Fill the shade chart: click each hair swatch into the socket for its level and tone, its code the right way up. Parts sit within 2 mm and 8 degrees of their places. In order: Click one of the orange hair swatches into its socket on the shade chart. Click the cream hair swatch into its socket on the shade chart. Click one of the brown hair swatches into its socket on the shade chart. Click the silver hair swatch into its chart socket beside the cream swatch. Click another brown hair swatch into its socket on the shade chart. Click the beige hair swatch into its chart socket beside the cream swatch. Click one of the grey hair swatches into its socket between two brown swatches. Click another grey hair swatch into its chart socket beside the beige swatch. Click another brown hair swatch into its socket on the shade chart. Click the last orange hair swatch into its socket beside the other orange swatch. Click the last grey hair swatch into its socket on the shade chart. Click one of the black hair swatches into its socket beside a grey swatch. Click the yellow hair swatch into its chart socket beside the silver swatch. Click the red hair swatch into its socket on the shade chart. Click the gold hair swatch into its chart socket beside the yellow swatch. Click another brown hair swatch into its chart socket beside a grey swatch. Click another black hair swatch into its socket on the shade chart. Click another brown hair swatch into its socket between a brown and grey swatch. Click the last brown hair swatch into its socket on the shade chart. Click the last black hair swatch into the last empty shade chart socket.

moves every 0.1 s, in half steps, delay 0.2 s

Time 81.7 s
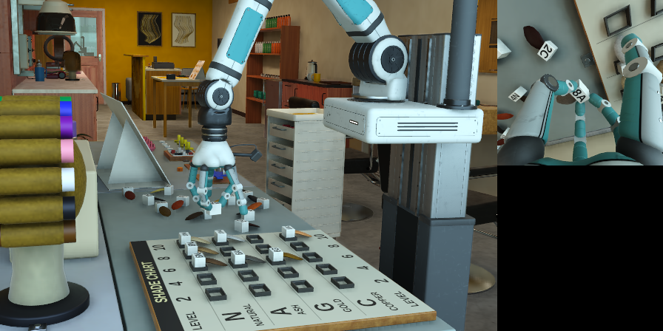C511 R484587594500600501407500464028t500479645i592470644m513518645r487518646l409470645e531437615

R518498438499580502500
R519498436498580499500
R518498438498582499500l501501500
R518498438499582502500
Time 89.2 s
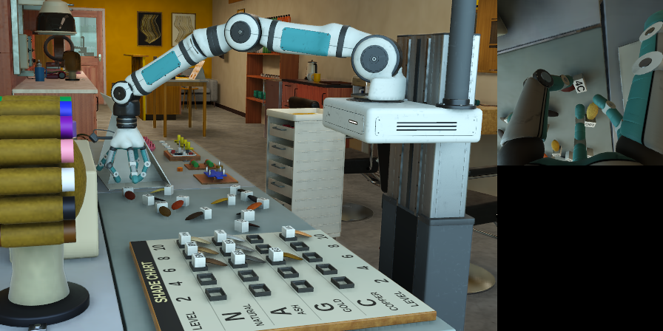C511 R413595697500600500577500564047t500469646i613464629m519525646r481525647l388464630e501489668

hold
R501498498
hold
hold
R503506500
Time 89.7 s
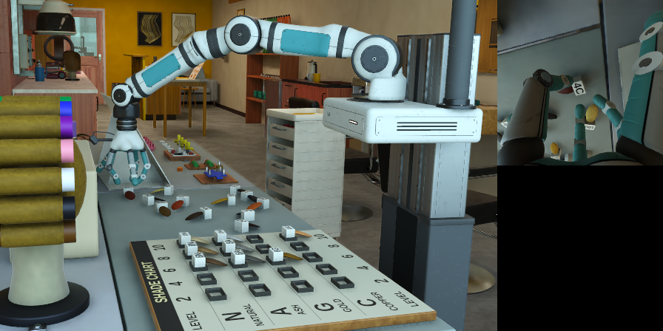C511 R413596698500600500577500564047t500469646i613464629m519525646r481525647l388464630e501489668

R503514500500502500500t500501500m499499500r501499500l499500499
R504520498t500504500m497496500r503496500
R504522498t500508500m495494500r505493500
R503520500t500510500m494492500r506492500
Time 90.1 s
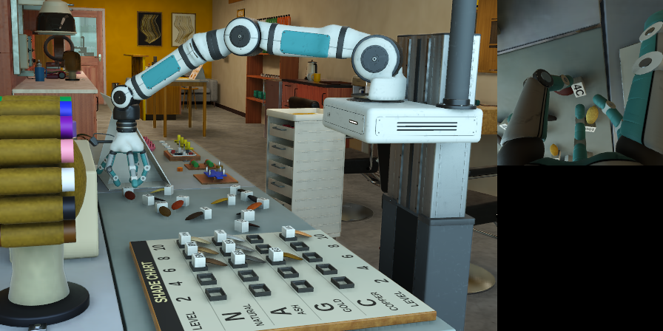C511 R413598698500600500578500563046t500469646i613464629m518525646r482525647l389464631e500491668

R500512500t500503499i499500501m498497499r503497499
Rt500513494i496501504m492489495r508489494l501500500
R504500498t500522486i494502505m488483488r513481487l503501503
Rt500528481i494502505m485480485r516477483l505502504
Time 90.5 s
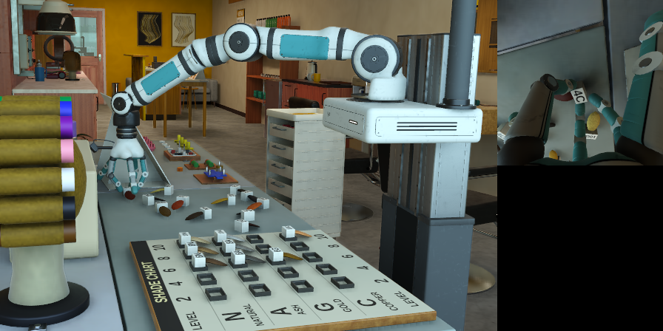C511 R413602698500600500578500563030t500477646i613464629m513518646r486519647l389464631e500494669

R503496500t500524484i494502505m488484488r514478485l505502504
R503490500t500519489i494502505m492489492r512482488l506502505
R503482500t500517490i494502505m492489493r511482489l506502504
R505466496i494502504l506502504
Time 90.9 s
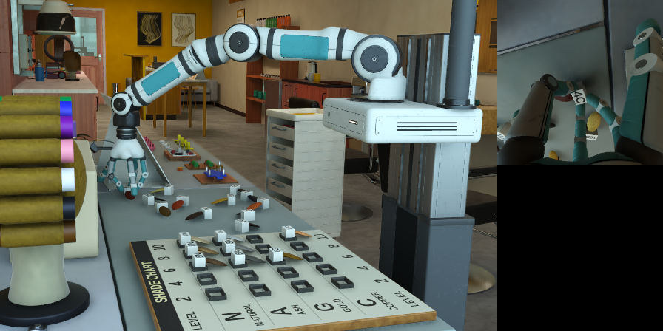C511 R413602698500600500578500563024t500480644i606466635m510514644r487518646l396466637e500494669

R509452489500498500500t500518490
R521446473500492500500l505501503
R537448455500488500500i496501502
R553460435500484500500i495502503m492490493r511482489l504501502
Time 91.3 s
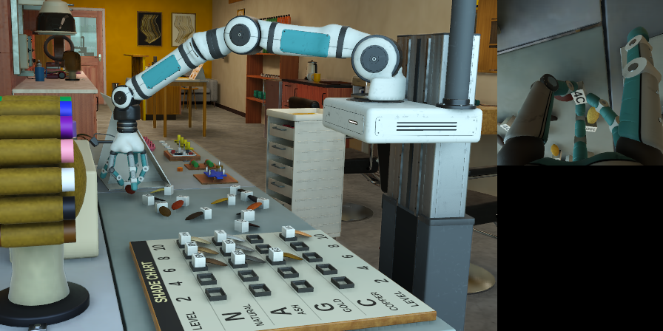C511 R414595696500600500577500564024t500480645i599468640m511514644r487518646l402468641e502483667

R565474419500480500500
R574488408498476499500i495501502l502501501
R577494403498474499500t500519489m491489492r511480488l502501501
R577498403498476499500i497501501r511481488l503501501
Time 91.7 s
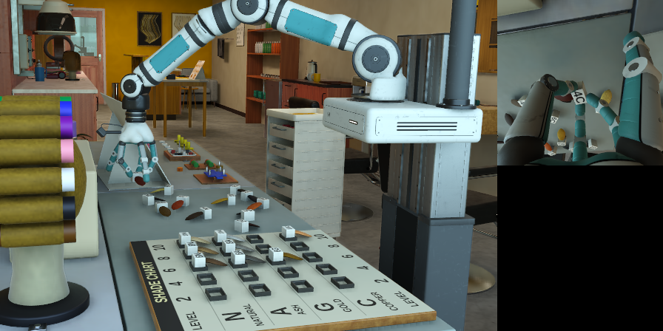C511 R426588682499600500568500574024t500480645i594470643m510515644r487518646l407469643e507463660

R576498405500476500500t500521487i497501501m490487491r512479486
R576500405500476500500t500519488m492489492r512480487l503501501
R579498404500476497500t500519489m492489493r512481488
R579498404500474497500m492489492r512481487
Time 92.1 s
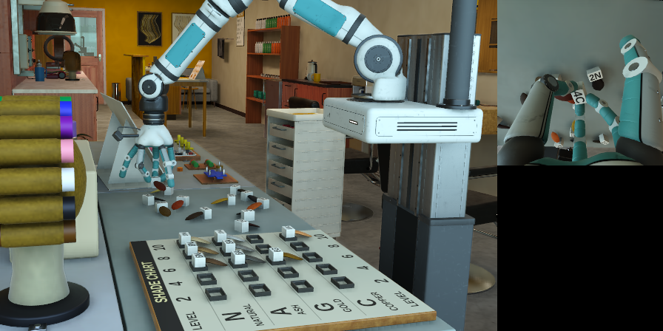C511 R444588658499600500551500586024t500480645i589471645m510514644r486518646l410471645e513450649

R576498405498474499500
R576500405498476499500t500518489m493490493r511482488
R575498406498476499500t500519488m492489492r512481487
R577498407500476500500t499518489m493490493r511482488
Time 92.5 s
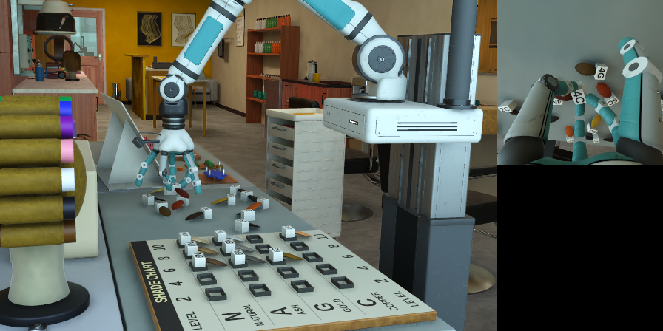C511 R458587640500600500536500593024t500480645i589471645m510514644r486518646l411471645e519442639

R578498406500474500500t499521487m491488491r513479486
R578498406498474499500t499518489m493490493r511481488
R575498406498476499500t499521487m491488491r513479486
R575500406498476499500t499524485m490486490r514477484
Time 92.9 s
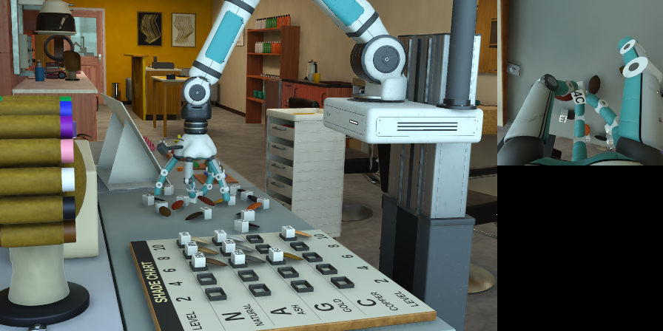C511 R474588619499600501518499598024t500480645i589471645m510514644r486518646l411471645e526436628

R578500406498476499500t499526483m488484488r516475482
R577498407498476499500t499526483
R577498407498476499500t499526483m489484488
R575498406498474499500t499526483
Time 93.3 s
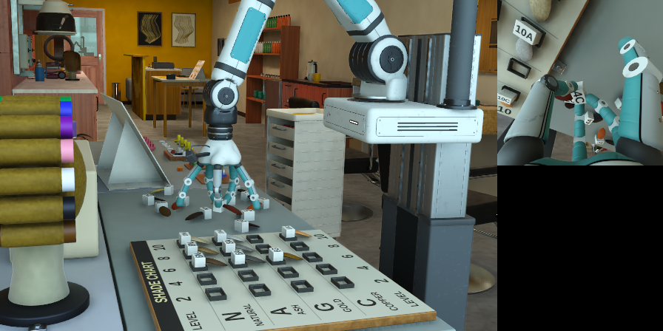C511 R492588596500600501498499600023t500480645i589471645m509514644r486517646l411471645e534434616

R575498406497474500500
R575498406497476500500
R575498406498476499500
R575498406498476499500
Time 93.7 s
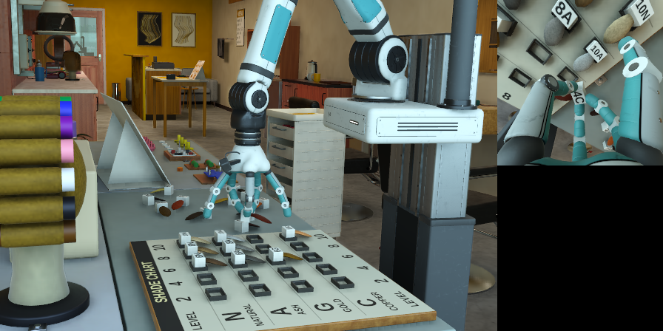C511 R508588576499600500479499598023t500480645i589471645m509514644r486517646l411471645e542433605

R576498405498476499500
R576498405498474499500
R575500406498474499500t499526483r517475481
R572504409498476499500t499526483
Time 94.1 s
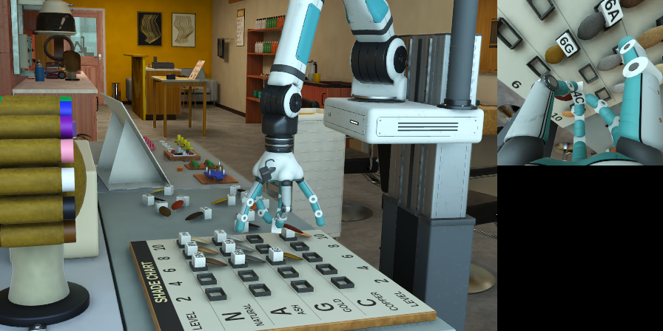C511 R523588558499600500464499593023t500480645i589471645m509514644r486517646l411471645e552434594

R567508413498478499500t499526483m490484489
R557514430498482499500t499526483
R542518449498486499500t499526483
R525520471t499526483
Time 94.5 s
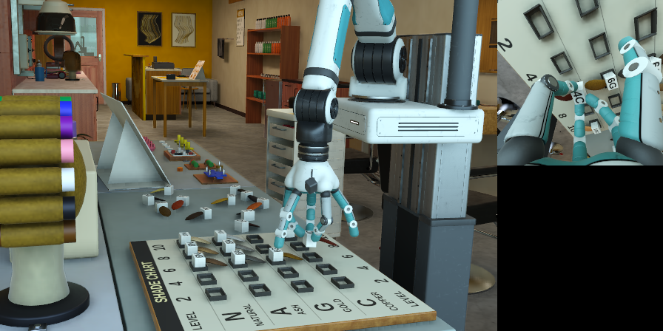C511 R538589538499600500448499585023t500480645i589471645m509514644r486517646l411471645e559439584

R510518487498496499500t499521487i499500501m493488492r514478484l501500501
R502510497t499517490m495491494r512480487
R502504501t499518490l501500500
Rt499518490
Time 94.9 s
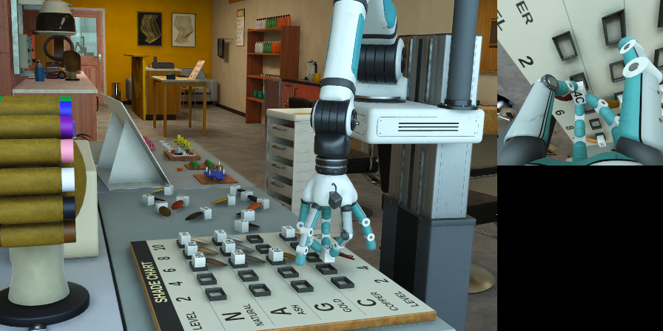C511 R542594533500600500443500582024t500480645i589471645m510514644r486518646l411471645e560442580

Rt499518490
Rt499518489i501500500l499500500
Rt498518489
R500500503t498518489m494492495r513480487
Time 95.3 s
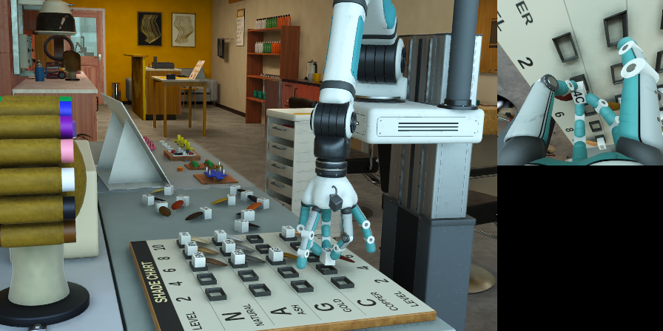C511 R542594532500600500443500582024t500480645i589471645m510514644r486517646l411471645e560442580

R500504503500496500500t498518489
R500508503500492500500t498518489m495492495
R502510501t498518489r513480486
R502510501500496500500t498518489
R502512501t498518489
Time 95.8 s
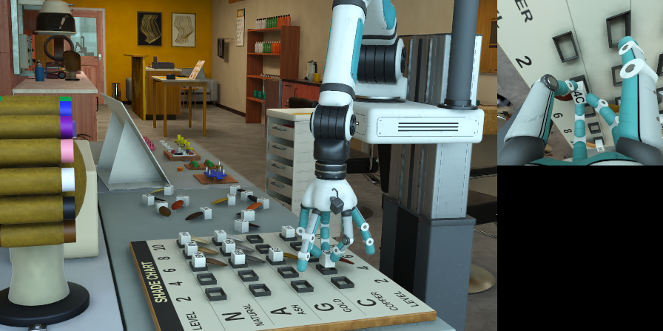C511 R542596533500600500440500580024t500480645i589471646m510514644r487518646l411471645e560444579

R500514503t498518489
R500516503t498518490
R502518504t498519489m493490494r513478486
R502524504t498522486i500500499m492489492r514476483
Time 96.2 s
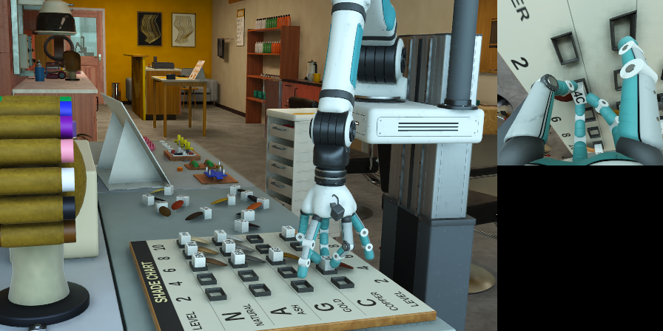C511 R542598532500600500440500580024t500480645i589471646m510514644r487518645l411471645e559445577

R502528504t500525483m488484487r515479485
R502530504t500526482m487483487r516478484
hold
R502520507m488483488
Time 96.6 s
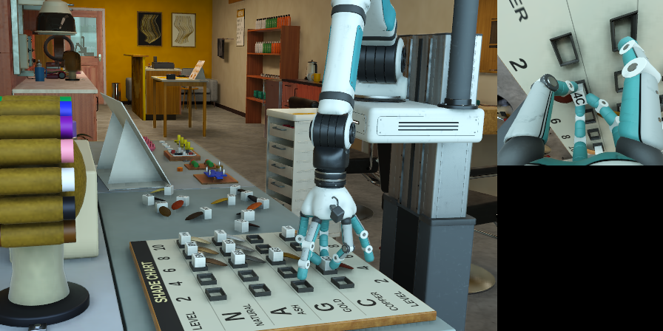C511 R542599532500600500440500580023t500481643i589471645m510514643r487518644l411471645e559446576

R502510507
R502502507
R502496507
R501496506
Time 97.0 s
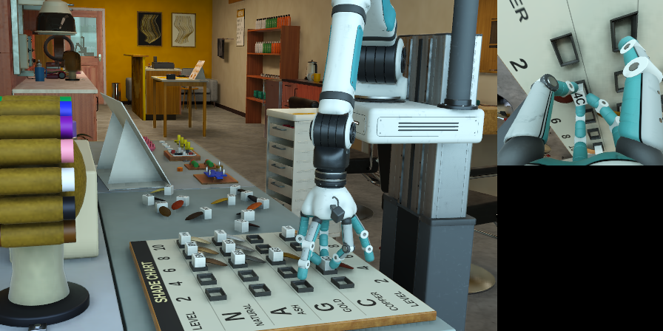C511 R542599532500600500439500580023t500481643i589471645m510514643r487519645l411471645e559446577

R501494506
Rt500523485i499500501m489484489r515479486
Rt500525484m488484488r515478485
Rt500526482i500500501m487483486r516477484
hold
Rt500521487m490487490r512483489
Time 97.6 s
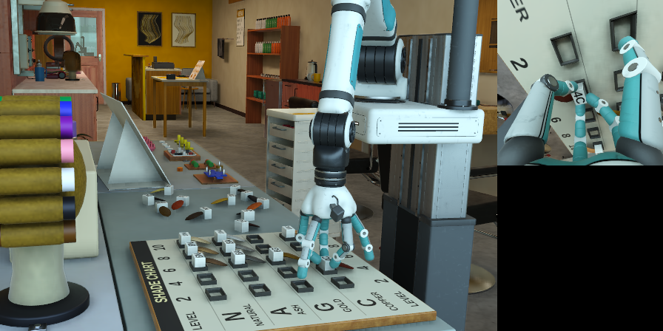C511 R542598532500600500440500580023t500480644i589471645m510514644r487518645l411471645e559445577

R502498504t500507496m497495497r504494497
Rt500499500m500501500r500501500
hold
R502496504m500501500r500501500
R502492504t500500499r499501500
R502486504t500498500m501502500r498502500
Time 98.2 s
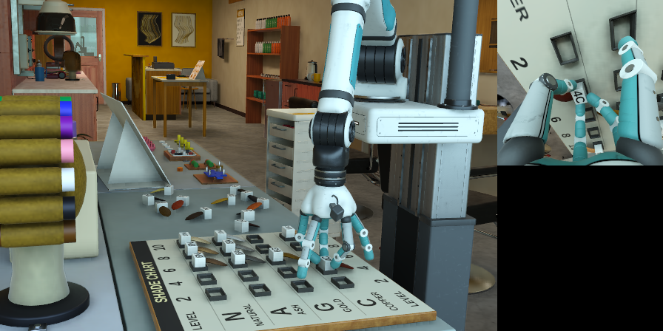C511 R542598532500600500440500580028t500477645i589471646m512515644r486520646l411471645e559445578

R497476510t500495500i508498496m504507500r497504500l492497496
R490466520t500497500i511497494m503506501r499501500l488496493
R475462539t500495500i510497494m504507501r497503500l487496492
R462462559t500496501i509497493m503505502l488496492
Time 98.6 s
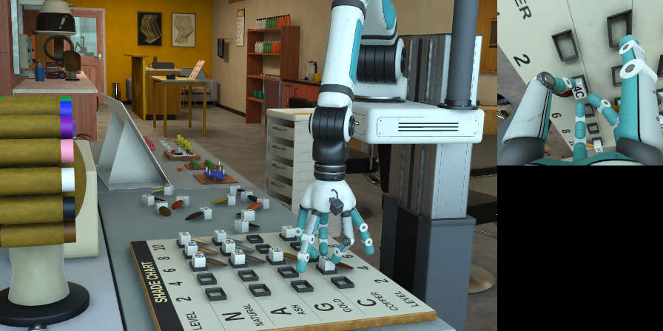C511 R541594534500600500439500580036t500473645i595469643m514520645r484522646l405469643e560442581

R448472581i509497493r498503500l489496492
R441482596i511496491m502502501r499502501l491497493
R438492604502498501500i509497493l494498495
R438496606i506498495
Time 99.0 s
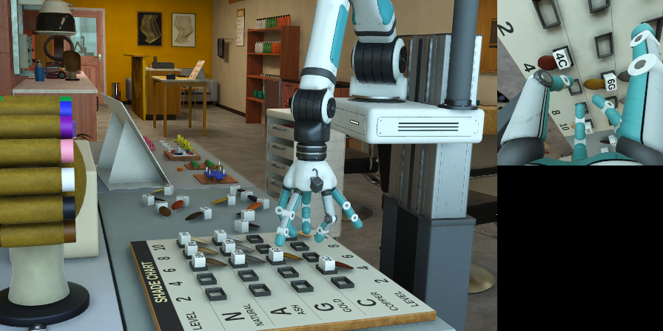C511 R531588550500600500440501580044t500470646i606466635m517524646r482525646l391464633e555435591

R443498610l498500498
R448498609500498500500
R454500611i501500499
R459500612l497499497
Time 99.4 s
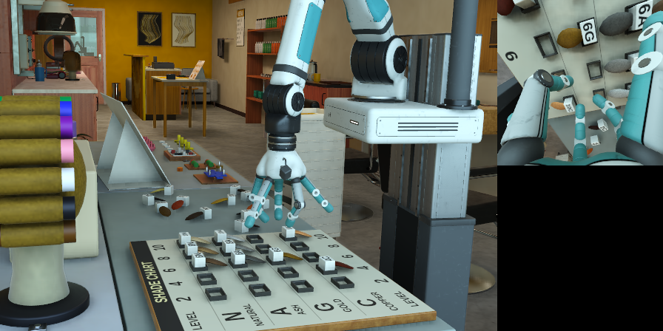C511 R518588573501600500438501579046t500469646i612464630m518525646r482525647l389464631e547432603

R465498614
R472498615502498501500
R479498615
R485500617
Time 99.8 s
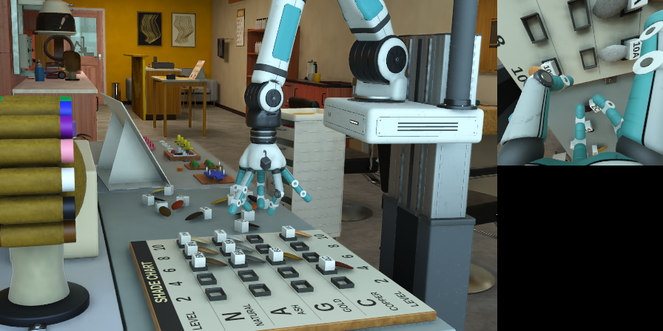C511 R510588597501600499438501578046t500469646i613464629m518525647r482525647l389464631e541429615

R491500619502498501500
R496498620
R503498621
R509498623
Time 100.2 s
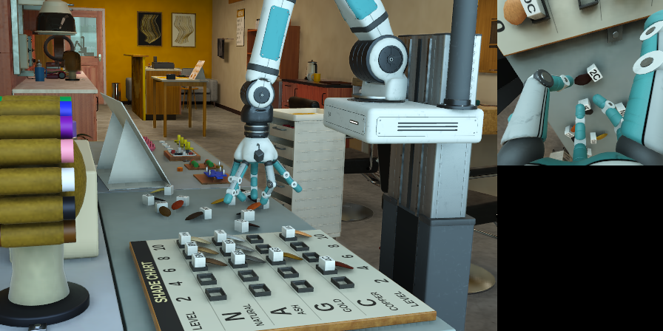C511 R508588622500600499437501577046t500469646i613464629m518525647r482525647l389464631e538428630

R515500625502498501500
R516500623
R521506620
R522512613
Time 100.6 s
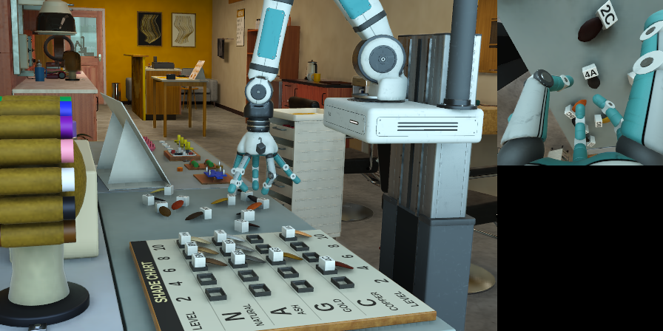C511 R510588648500600499436500577046t500469646i613464629m518525647r482525647l389464631e538427645

R518522595
R513528571503498500500
R510528543
R504524521
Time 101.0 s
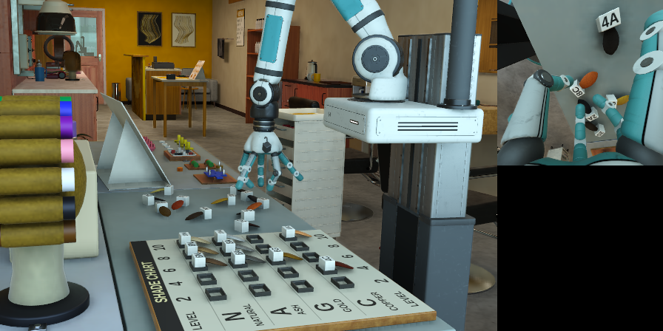C511 R514592668500600500435500576046t500469646i613464629m518525647r482525647l389464631e536430659

R502516507500500500500
R500508503
hold
hold
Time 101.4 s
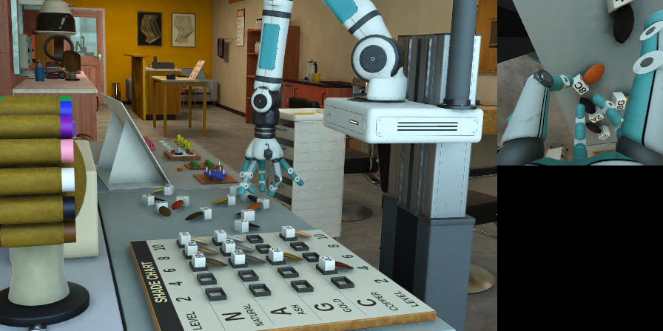C511 R514596670500600500435500576046t500469646i613464629m518525647r482525647l389464631e533433663

hold
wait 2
R501500498
hold
R501500498
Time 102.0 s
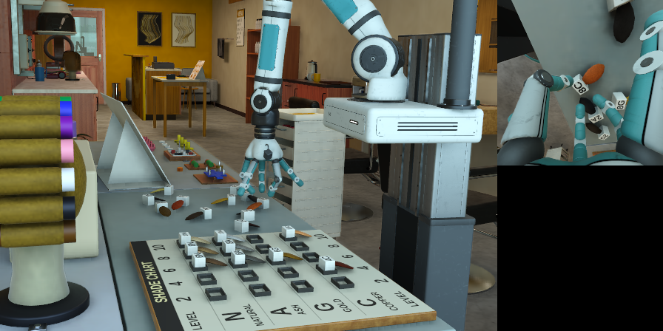C511 R514596670500600500435500576046t500469646i613464629m518525647r482525647l389464631e533434663

hold
hold
R502506501500498500500
R502514501t500501500m499499500r501498500l499499498
R502522501500498500500t500504500m497496500r503495500
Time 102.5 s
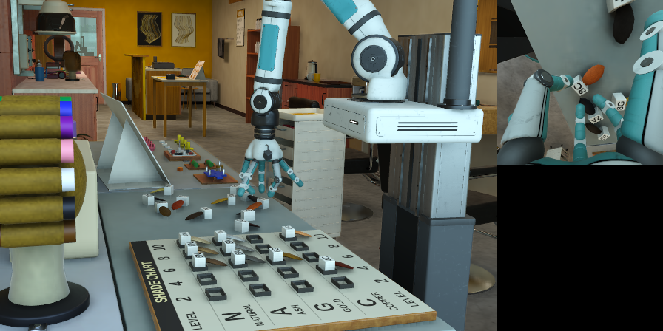C511 R514597670500600500434500576046t500469646i613464629m518525647r482525647l389464631e532434663

R502524501t500508501m495493500
R502520501m497496500r503495500
R502512501t500504500m497496500r503495500
Rm499499499r501499499l496499496
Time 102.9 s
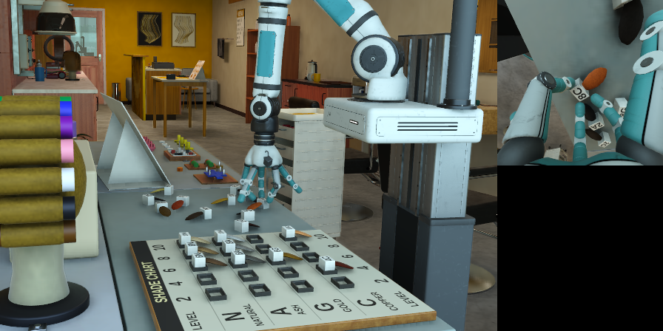C511 R514601670500600500434500575034t500476647i613464629m515520647r485521647l391464633e528438665

Rt500511495i497501502m494492496r506493496l497499498
Rt500520489i494502505m490486491r510486491l500501500
Rt500526484i494502505m486481487r514481487l504501503
R500492500t500524484i494502505r513482487l506502505
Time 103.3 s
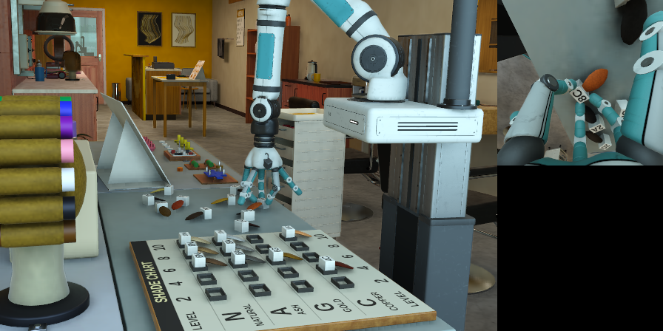C511 R514602670500600500434500575029t500478646i610465631m513519646r486519646l391464632e527439665

R501482498t500524485i494502505m487481487l506502505
R501468496500496500500i494502504r513481487l506502505
R501456488500492500500t500525484i494502504m486479486r514480486l506502504
R498448470500480500500i493502504
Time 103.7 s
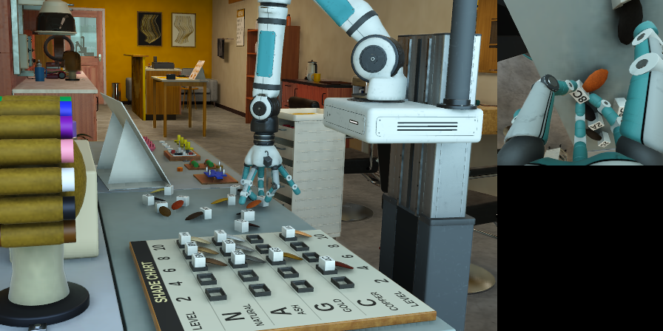C511 R514599670500600500433500574028t500479645i603467637m513519646r487519646l397466638e530436663

R494450450500464500500i493502504l502501501
R490462424500446500500i494502504l504501502
R485478405500434500500i495501503l505502503
R486490393500424500500i495501503
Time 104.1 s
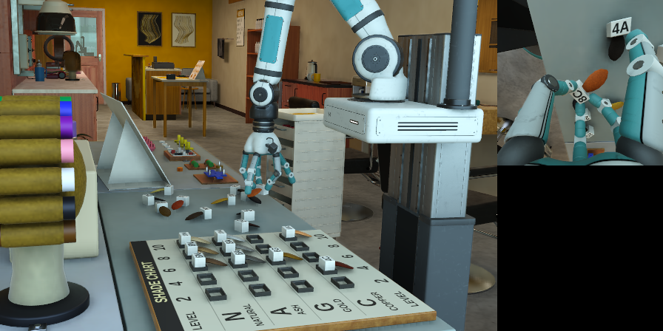C511 R512589660500600500417500555028t500479645i595469642m513519646r487519646l402468641e538428653

R489496390498420499500i495502503l504501502
R493498388498420499500
R497500389497420500500
R506500391497418500500i499500500l502501501
